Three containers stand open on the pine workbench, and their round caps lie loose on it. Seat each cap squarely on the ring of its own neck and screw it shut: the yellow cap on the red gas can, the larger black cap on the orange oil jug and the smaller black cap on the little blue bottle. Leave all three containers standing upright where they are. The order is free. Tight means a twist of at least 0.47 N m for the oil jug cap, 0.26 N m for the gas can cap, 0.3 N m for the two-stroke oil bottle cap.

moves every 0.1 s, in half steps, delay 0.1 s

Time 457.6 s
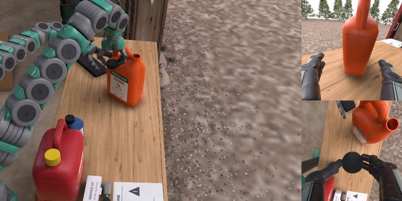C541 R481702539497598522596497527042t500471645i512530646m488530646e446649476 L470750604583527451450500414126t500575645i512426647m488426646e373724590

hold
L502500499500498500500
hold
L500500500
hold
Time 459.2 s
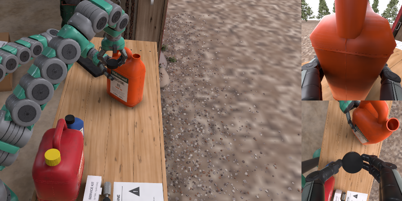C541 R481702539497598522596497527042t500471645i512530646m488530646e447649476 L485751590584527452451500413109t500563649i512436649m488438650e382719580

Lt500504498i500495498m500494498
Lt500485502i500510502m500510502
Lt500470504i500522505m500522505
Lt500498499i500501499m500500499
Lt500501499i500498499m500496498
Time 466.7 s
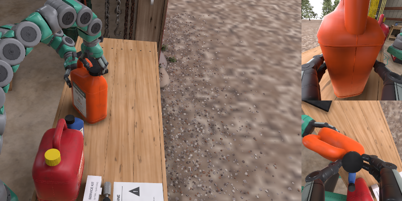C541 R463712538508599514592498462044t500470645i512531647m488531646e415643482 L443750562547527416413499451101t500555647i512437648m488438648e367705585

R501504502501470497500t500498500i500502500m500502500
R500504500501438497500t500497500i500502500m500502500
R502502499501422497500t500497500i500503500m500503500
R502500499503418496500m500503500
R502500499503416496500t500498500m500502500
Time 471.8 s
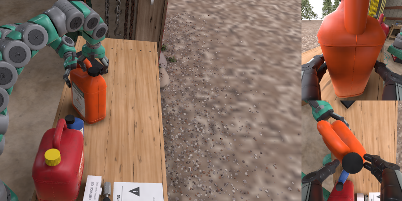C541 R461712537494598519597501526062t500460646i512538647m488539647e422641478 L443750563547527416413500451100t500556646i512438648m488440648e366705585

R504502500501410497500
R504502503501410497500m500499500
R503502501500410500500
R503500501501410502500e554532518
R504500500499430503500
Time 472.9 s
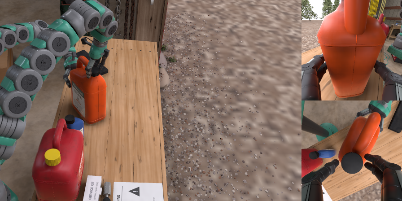C541 R462712537482598508540500592061t500460646i512538647m488539647e437648482 L443750563547527416413500451100t500556646i512438648m488440648e366705585

Rt500505500i500495500m500495500
R501502497
Rt500505500i500495500m500495500
R500500500t500505500i500495500m500495500
Rt500505500i500495500m500495500
R500500500500504500500t500505500i500495500m500495500
R499500498500528500500t500506500i500495500m500495500
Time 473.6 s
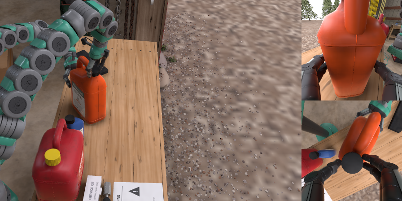C541 R462713537482598508540500592047t500468646i512532647m488532647e436648482 L443750563547527416413500451100t500556646i512438648m488440648e366705585

R497500499500554500500t500505499i500497499m500497499
R497500499500568500500t500515496i500490498m500489498
R497500499500570500500t500524491i500482495m500482495
R497500499500570500500t500527490i500479494m500479494
R497498499500570500500t500527490i500478494m500478494
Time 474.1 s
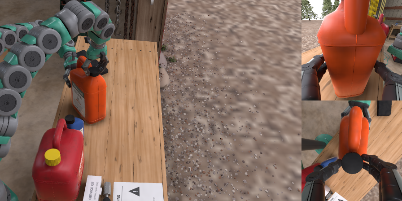C541 R462713537488598516580500560043t500471645i512530646m488530647e427643479 L443750563547527416413500451100t500556646i512438648m488440648e367705585

R497500499499570498500
R497498499499570498500m500479494
R498498501500572500500
R498500501500566500500
R498498501500542500500
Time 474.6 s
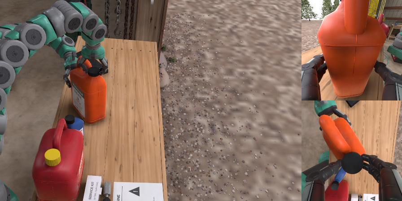C541 R462713537501598520600500494042t500471645i512530646m488530646e417641478 L443750563547527416413500452100t500556646i512438648m488440648e367705585

hold
hold
hold
hold
hold
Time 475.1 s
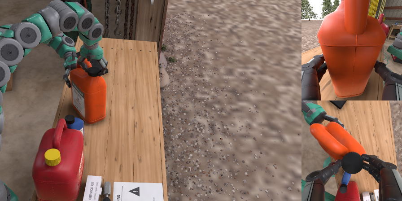C541 R461713537503598520599500488042t500471645i512530646m488530646e415641479 L443750563547527416413500452100t500556646i512438648m488440648e367705585

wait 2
R498496501t500514497i500489498m500489498
Rt500501500i500499500m500499500
Rt500499500i500501500m500501500
R500496500500496500500t500498500i500501500m500501500
R502496499500462500500t500498500i500501500m500501500
R502498499500428500500t500498500i500502500m500502500
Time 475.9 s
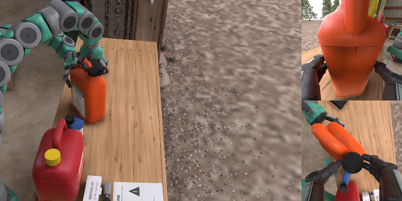C541 R461712537501598520600500498047t500468646i512532647m488533647e417641478 L443750563547527416413500452100t500556646i512438648m488440648e367705585

R502502499500410500500t500497500i500503500m500504500
R502502499498406501500m500503500
R504502500498406501500t500497500m500501500
R505500502501406502500
R503500501501406502500
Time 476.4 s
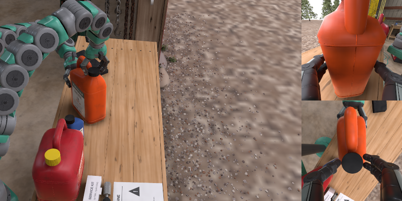C541 R462712537486598513568500573053t500465646i512535647m488535647e431644480 L443750563547527416413500452100t500556646i512438648m488440648e367705585

R501502502499412503500
R501502502500444500500
R503502501500478500500
hold
R500500500
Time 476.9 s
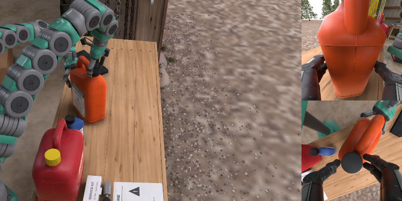C541 R462712537481598506531500595054t500464646i512535647m488535647e438648483 L443750563547527416412500452100t500556646i512438648m488440648e367705585

Rt500503500i500497500m500497500
Rt500505500i500495500m500495500
R500502500t500505500i500495500m500495500
Rt500505500i500494500m500494500
R500500500500506500500t500500499i500494500m500494500
R499500498500536500500t500502499i500499499m500499499
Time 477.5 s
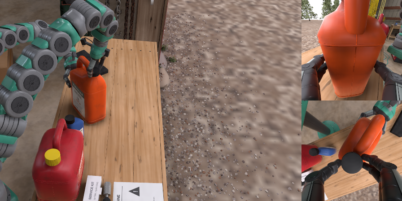C541 R462713537481598506533500594046t500468646i512530647m488530647e437648483 L443750563547527416413500452100t500556646i512438648m488440648e367705585

R497502499500566500500t500512497i500492498m500492498
R499502498500582500500t500522494i500486496m500485496
R498500497500586500500t500527491i500481494m500478493
R497498499500588500500
R497498499499582498500t500526491i500481494m500477493
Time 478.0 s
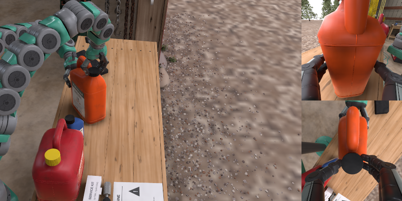C541 R461713537490598517589501546041t500470645i512528646m488530646e427642479 L443750563546527416412500452100t500556646i512438648m488440648e367705585

R497498499499554498500m500478494
hold
R503498501500508500500
hold
R503498501500508500500
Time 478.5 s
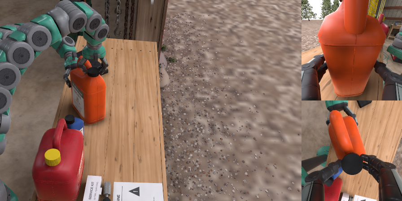C541 R461713537494598518595500532041t500470645i512527646m488530647e423641478 L443750563546527415412500452100t500556646i512439648m488440648e367705586

R503498501500522500500
R502500499500534500500
R501500497500526500500i500484495m500477493
R501498497500512500500
Li500522502
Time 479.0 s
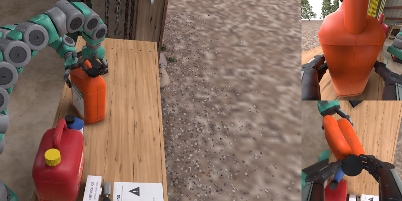C541 R461713538497598519599500517040t500470645i512524646m488530647e421641478 L443750562546527415412500452099t500556646i512439648m488440648e367705585

Ri500487496
R501498497500506500500e492504502
R501498497500518500500
R501498497500530500500
R501498497500536500500
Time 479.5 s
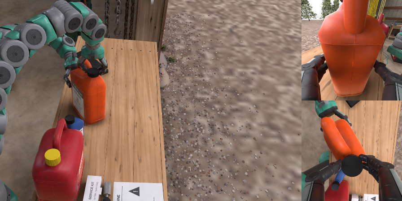C541 R461713538499598520600500504039t500471645i512523646m488531647e418641478 L443751562546527415412500452099t500555646i512439648m488441648e367705585

R501498497500536500500
R501498497500524500500i500490496m500475492 Lt500475498i500525500m500522500
hold
R502498499500504500500
hold
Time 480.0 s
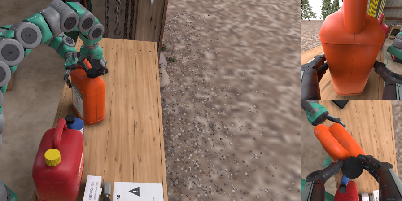C541 R461713538502598520600500490036t500472645i512520645m488531647e416641479 L443751562546527415412500452098t500555646i512440647m488441648e367705585

Ri500493497
R502498499499506498500
R502498499499510498500
R502498499500510500500
hold
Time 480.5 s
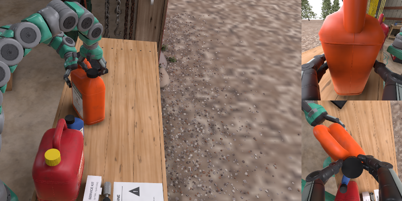C541 R461713537502598519599500488036t500472645i512521645m488531647e415641479 L443751562546527415412500452097t500555646i512440647m488441647e367705585

hold
Rt500518494i500494498m500480494 Lt500481500i500518501m500516501
Rt500506499i500498500m500493499 Lt500494501i500506501m500505501
Rt500499500i500501500m500501500 Lt500501500i500499500m500499500
R502496499t500499500i500502500m500501500 L494500506t500501500i500499500m500499500
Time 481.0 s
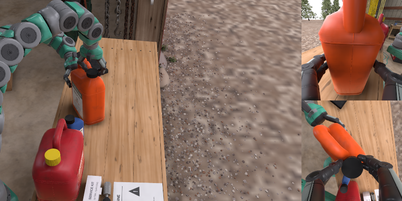C541 R461713538502598519599500487038t500471645i512521646m488531647e415641479 L443751562546527415412500452099t500556646i512439647m488440647e367705585

R502498499t500499500i500503500m500502500 L484498520t500502500i500498500m500498500
Rt500499500i500503500m500502500 L472496536503498496500t500503500i500498500m500498500
Rt500495500i500508500m500505500 L461496538513496486500t500508500i500495500m500494500e456472520
Rt500488500i500516501m500510500 L457496526522494478500t500509500m500496500
Rt500486500m500508500 L469496515518496483500i500498500
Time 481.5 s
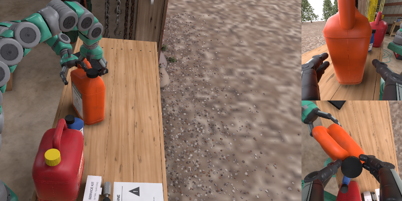C541 R461713537503598520599500485051t500465645i512529646m488536647e415641479 L436750569551529419414512450112t500563646i512433647m488434647e358700589

R500500500t500493500m500504499 Li500501500
Rt500499500i500505500m500501500 Lt500502500
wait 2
Lm500500499
hold
R500502500
hold
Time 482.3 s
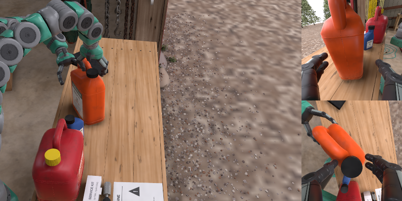C541 R461713537503598520599500485065t500458645i512540647m488541647e415641479 L434750570552531420415516450116t500567646i512434647m488434646e357699588

hold
hold
R500482500 L482496501521496484500t500495499i500504499m500506500
R500462500 L462494498540492469500t500489499i500510499m500512500
R498452497 L451492495550492463500t500489499i500511499m500513500
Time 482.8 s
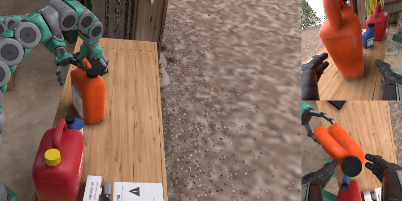C541 R461709538503598520599500485065t500458645i512540647m488541647e416640478 L431749570558535427419532451107t500563646i512439647m488439646e350692586

R496452480 L452496488554496465500t500491500i500512500m500513500
R495446466 L454498480559498470500t500494500i500512500m500511500
R493442458 L456498474558498472500t500495500i500506500m500506500
R487452448 L460498465563500477500t500495500i500506500m500505500e424440437
R481464437 L466500455569502480500t500493500e432442428
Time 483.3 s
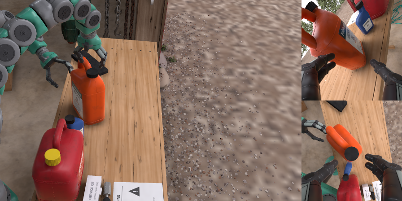C541 R459695527503598520599500485065t500458645i512540647m488541647e413633470 L419749563573550454437575481081t500551645i512453646m488454646e327676573

R481468433 L469504449571504483500t500498501i500506500m500506500
R477468435 L479508441578510488500t500501500i500501500m500501500
R476476440 L491512430585514496500t500498500
R482486460 L506516428587518504500t500492500i500505500m500505500
R493494483 L521522431586520511500t500499500i500499500m500499500
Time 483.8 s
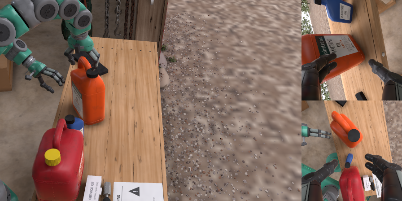C541 R454689513503598520599500485065t500458645i512540647m488541647e403627459 L417753547573567489444569545071t500545646i512457646m488458646e317666551

R501500497 L536528441578522521500t500499500
L543528451568524524500
L548526462559524527500
L547524469550524527500
L545520475540522526500
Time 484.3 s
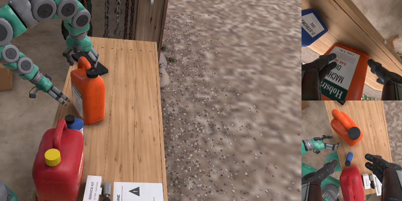C541 R454689513503598519599500485065t500458645i512540647m488541647e404627459 L427760537557581515450520584074t500546646i512455646m488456646e346655517

L540518482530520525500
L534510488522516520500
L526508493515512515500
L513508495508508510500
L506502499505504504500
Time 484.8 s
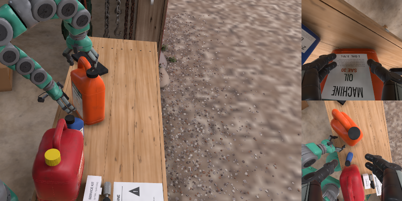C541 R454689513503598519599500485065t500458645i512540647m488541647e404627459 L434763535547585521459500591074t500546646i512455646m488455646e362657500

hold
hold
L503500501
L513500507
L522500511
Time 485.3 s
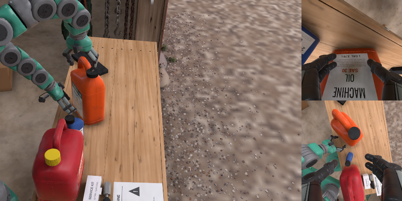C541 R454689513503598520599500485065t500458645i512540647m488541647e404627459 L435763535547585522459500591074t500546646i512455646m488455646e364657499

L523500512
L518502513500498500500
L518502513499494498500
L526500513499492498500
L538500520500488500500e538520481
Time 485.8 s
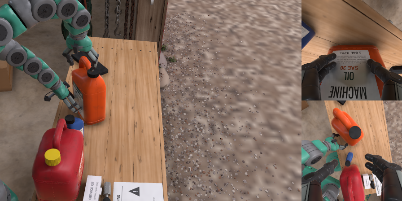C541 R454689513503598520599500485065t500458645i512540647m488541647e404627459 L440763539547585523455500590075t500546646i512455646m488454646e368659499

L551500529502484499500e549528477
L558500539501482497500m500502501e553534484
L559500545501480497500m500503501e551538497
L560500551501482497500m500504501e550540511
L559502552499486498500m500506500
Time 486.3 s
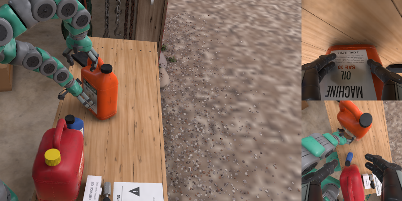C541 R454689513503598519599500485065t500458645i512540647m488541647e404627459 L454763548542586530442499581076t500546646i512455646m488452647e382668496

L554500555501490497500m500506500
L547500556501494497500t500497500i500502500m500502500
L543500552t500493500i500505500m500504500
L534502545t500491499i500506500m500505500
L524500535t500495500i500504500m500505500
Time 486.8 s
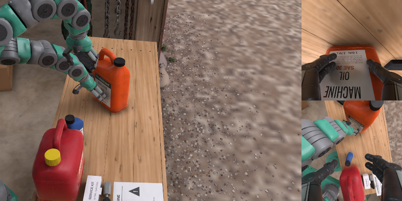C541 R454689513503598520599500485065t500458645i512540647m488541647e404627459 L465763561540585532438499579069t500542645i512458646m488453646e389675508

L515500523499502498500t500499500i500501500m500505500
L509500511t500503500i500498500
Lt500504500i500497500m500502500
L502500503m500501500
Lt500503500i500498500
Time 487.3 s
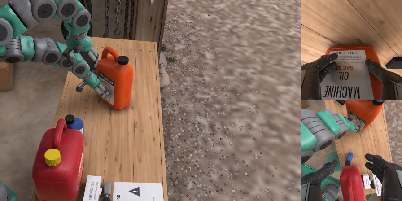C541 R454689513503598520599500485065t500458645i512540647m488541647e404627459 L467763564541585532439500579068t500542645i512458646m488456646e390676512

L502500503t500503500i500498500
L508500510
L516500516502498499500m500501500
L527500528502494499500
L535500538
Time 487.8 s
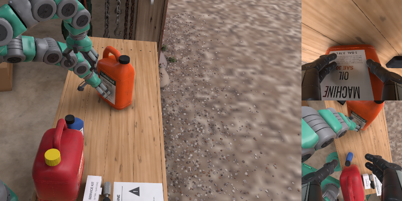C541 R454688513503598520599500485065t500458645i512540647m488541647e404627459 L470763567540585533438499578072t500544645i512456646m488455646e391678515

L540500547499496498500m500501500
L538502552499500498500
L534500557501510497500
L527500556501522497500
L521500555499530498500
